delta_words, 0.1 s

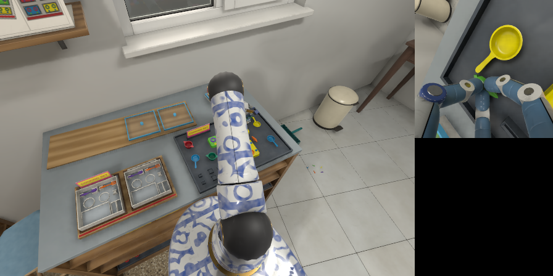R 216 755 721, 54 79 29, -69 62 -38, 4, tips 0 -10 144, 9 4 145, -9 3 145. Base. Camera 781, 0 79 61, 100 0 0

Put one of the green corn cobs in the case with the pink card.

R up 13 tipaway 0 close 4t500500500i496499498m505499498
